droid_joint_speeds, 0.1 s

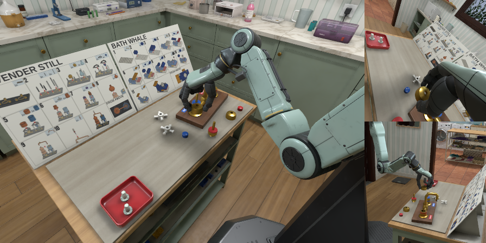R joints 82 10 112 32 -100 -49, 262 -441 131, 0 0 -100, 94 -35 0, 38, tips 20 26 148, 31 82 150, 8 82 150, -13 51 68. Torso joints 631. Base. Camera 466 115 561, -20 -73 -65, -97 23 4

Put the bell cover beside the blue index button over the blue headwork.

[0.18, 0.49, -0.51, 0.07, -0.06, -0.14, 0.80, 0.000, 0.000, 0.000, 0.000, 0.000, 0.000, 0.000, 0.000, 0.000, 0.000, 0.000, 0.000, 0.000, 0.000, 0.000, 0.00]
